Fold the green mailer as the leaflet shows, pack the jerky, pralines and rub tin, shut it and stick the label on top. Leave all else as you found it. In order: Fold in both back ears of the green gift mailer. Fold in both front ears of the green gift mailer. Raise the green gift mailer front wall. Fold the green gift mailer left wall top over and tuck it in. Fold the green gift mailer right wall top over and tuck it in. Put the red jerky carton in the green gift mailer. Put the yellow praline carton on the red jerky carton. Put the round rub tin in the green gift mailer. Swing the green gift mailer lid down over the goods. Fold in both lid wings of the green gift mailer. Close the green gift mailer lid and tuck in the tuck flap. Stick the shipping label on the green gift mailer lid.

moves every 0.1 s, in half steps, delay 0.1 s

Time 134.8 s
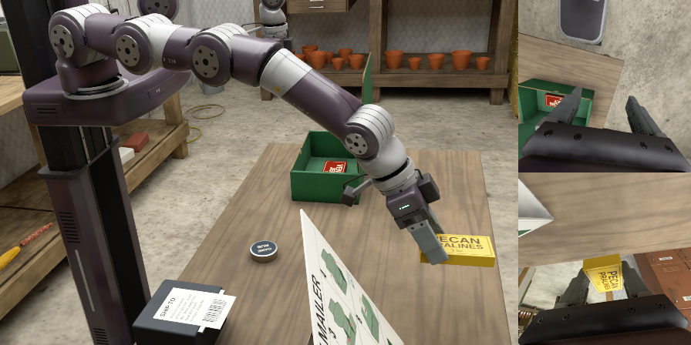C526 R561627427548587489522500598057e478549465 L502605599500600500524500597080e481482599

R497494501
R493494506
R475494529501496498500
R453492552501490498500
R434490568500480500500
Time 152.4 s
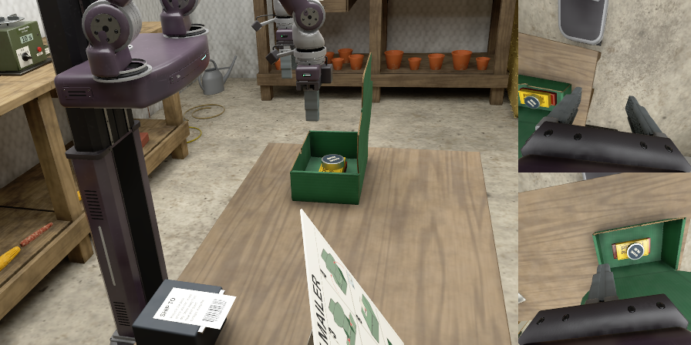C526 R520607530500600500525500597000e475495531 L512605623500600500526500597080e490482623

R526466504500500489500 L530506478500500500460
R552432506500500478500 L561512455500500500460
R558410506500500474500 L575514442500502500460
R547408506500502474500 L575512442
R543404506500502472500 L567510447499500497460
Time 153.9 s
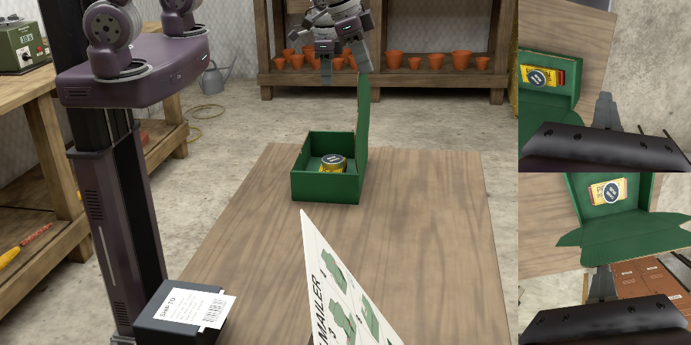C526 R549582530532595500524492597000e472490531 L536610605500600500527500596000e501493612

R427522520
R434532521502500501500
R447542515
R461552510
R471556508
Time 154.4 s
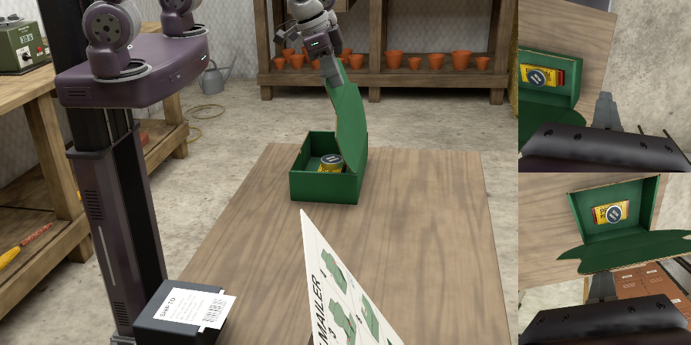C526 R534591535533594500524492597000e465486533 L536610605500600500527500596000e501493612

R483556506
R492552503
R500544500
R503536497
R503522497
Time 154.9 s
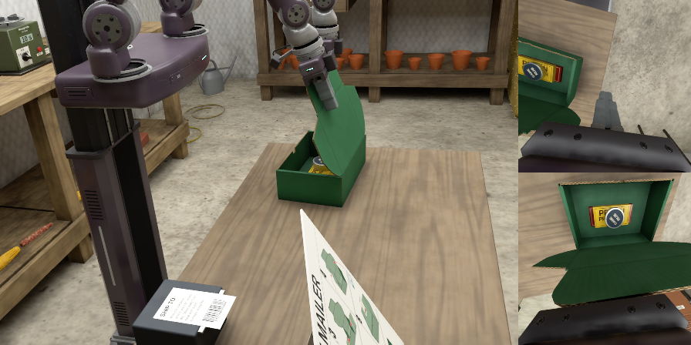C526 R532603535533595500525492597000e471492534 L536610605500600500527500596000e501493612

R500514500
R488480504
R468446504
R442440483501500507500
R421462460501500518500
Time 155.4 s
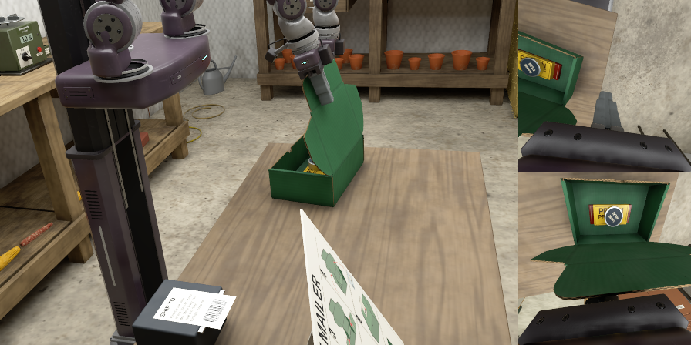C526 R528598535532595500525492597000e467489534 L537611605500600500527500596000e501494612

R428500437502500522500
R448532421502500522500
R458552412499500523500
R461554413499502523500
R465546426498502521500
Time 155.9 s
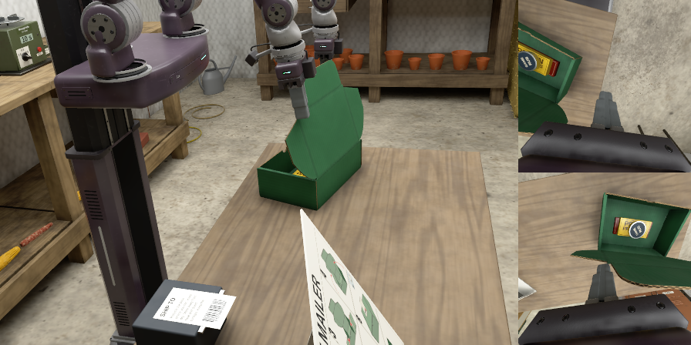C526 R513602517513599501526496597000e465487525 L536610605500600500527500596000e501493612

R467550437499502519500
R480548449499500514500
R490536461498500510500
R494518478
hold
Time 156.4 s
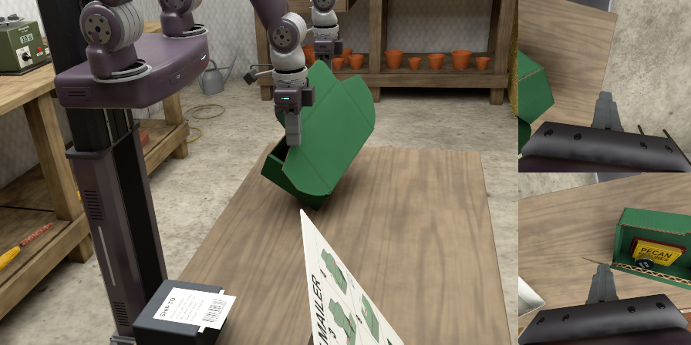C526 R508611504500600501527499596000e470494515 L536610605500600500527500596000e501494612

hold
hold
hold
hold
hold
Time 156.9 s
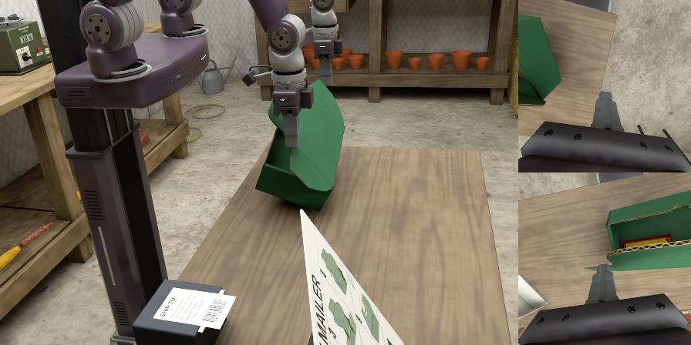C526 R507611504500600500527500596000e470494515 L536610605500600500527500596000e501493612

hold
hold
R500484500
R501470496
R502452490
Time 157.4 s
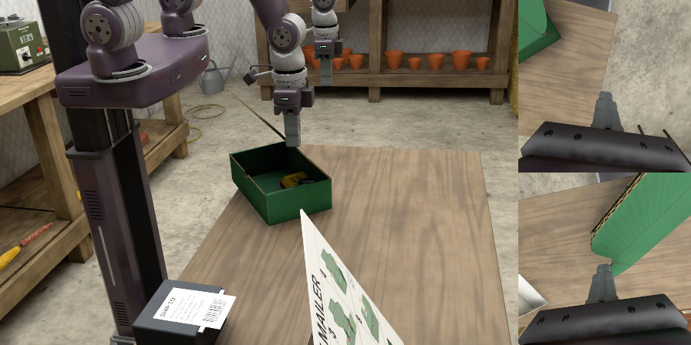C526 R508609503500600500527500596000e470494515 L536610605500600500527500596000e501493612

R504446480
R510454454
R514470428
R509482413
R497490415499496502500
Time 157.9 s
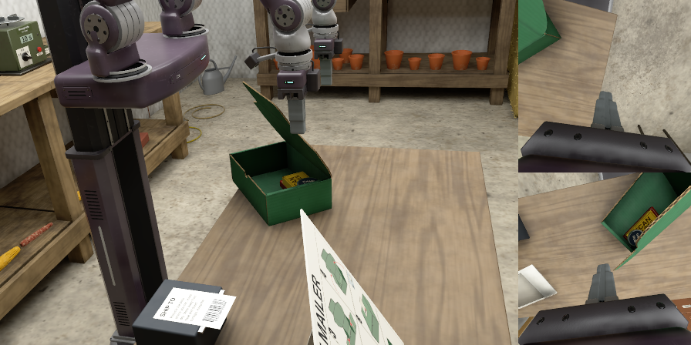C526 R511599492501600501527499596000e466490512 L536610605500600500527500596000e501493612

R468506433497478501500
R438522456498458499500
R422534475498446499500
R418536484498444499500
R428534493497450501500
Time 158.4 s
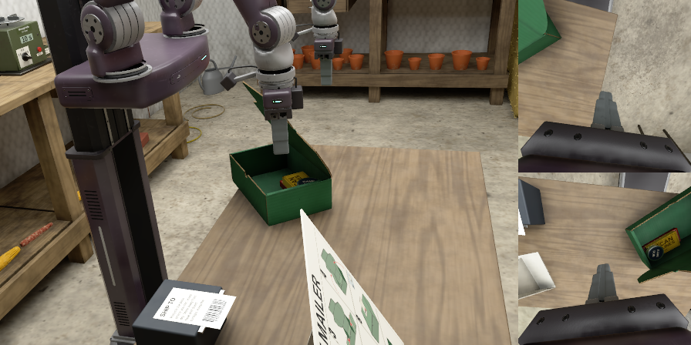C526 R499603478501600500496500600000e462491503 L536610605500600500527500596000e501493612

R440528493499458502500
R455520495499468502500
R467514497500478500500
R480506501500490500500
hold
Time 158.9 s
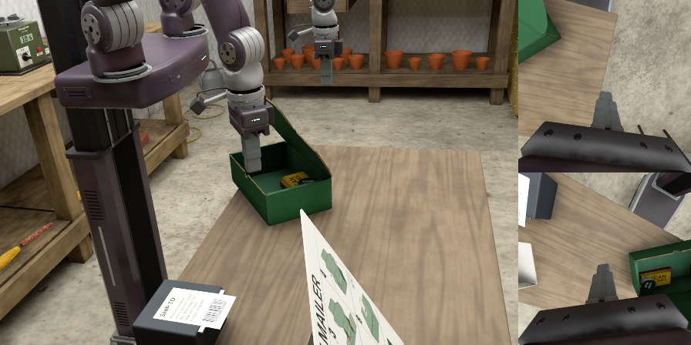C526 R486610476501600500467500594000e458491499 L536610605500600500527500596000e501493612

hold
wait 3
R499498502
R500500504
hold
hold
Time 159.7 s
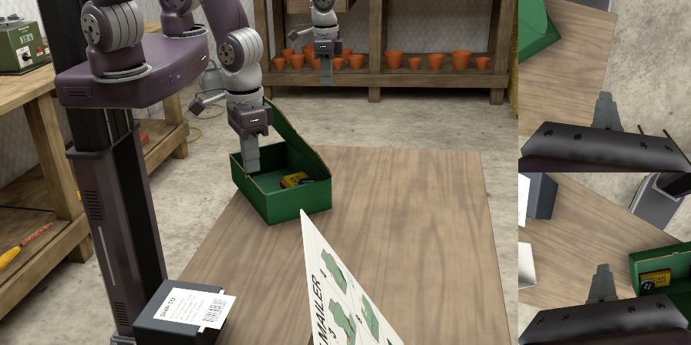C526 R486610476500600500467500594000e458492499 L536610605500600500527500596000e501493612

hold
R511524532486496481540
R524548564474492462540
R527552573470494451535
R525544566477496450500
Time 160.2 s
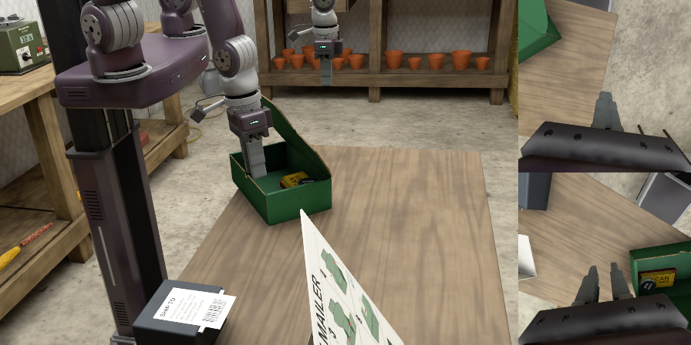C526 R489615482513599491465513593038e459493502 L536610605500600500527500596000e501493612

R524542564504496457500
R522540558535492467500
R519540555551488475500
R517542554554488479500
R523550546538492485500
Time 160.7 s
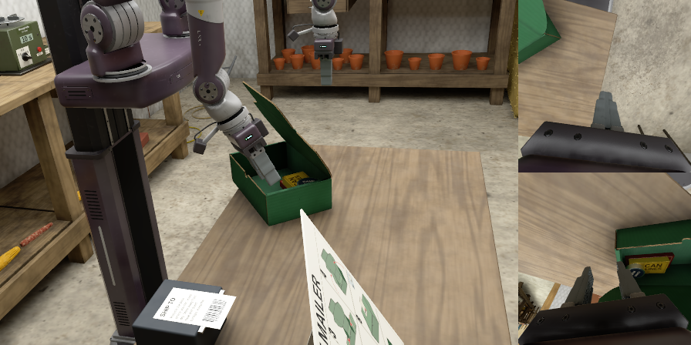C526 R495627497544590502467514593043e464505499 L536610605500600500527500596000e501493612

R530560532518496492500
R536564523
R536562517501498498486
R528546511
R515526506500500500470 L497496501500502500540
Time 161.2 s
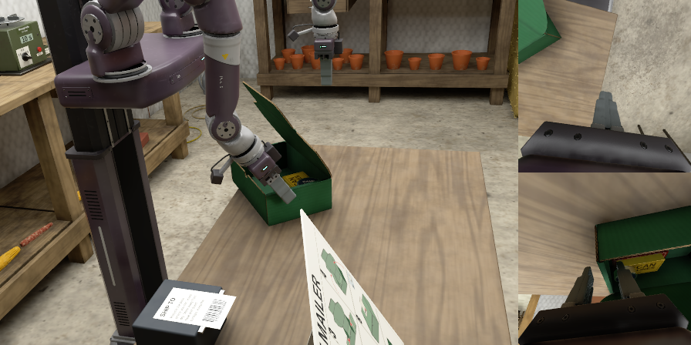C526 R503642505549585519463500593030e473523494 L536610605500600500527500596000e501493612

R506508502 L491470501503520493500
L480432501509548484500
R499504502 L474408500512564481500
L474402500513570479500
R504504506500506500500 L475406492513570479500
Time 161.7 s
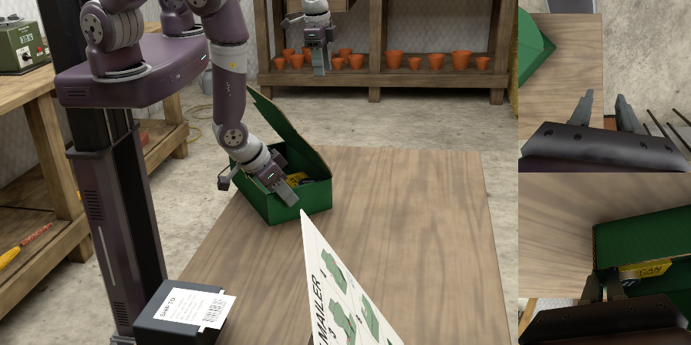C526 R504645506549585519463500593013e474526495 L533599605510599503552492585040e491483612

R510504513500516500500 L474410479513570479500
R519504523500528500500 L472428457513570479500
R525504534500536500500 L471448432513570479500
R529504542500542500500 L474472414513570479500
R530504544500544500500 L478488405512570481500
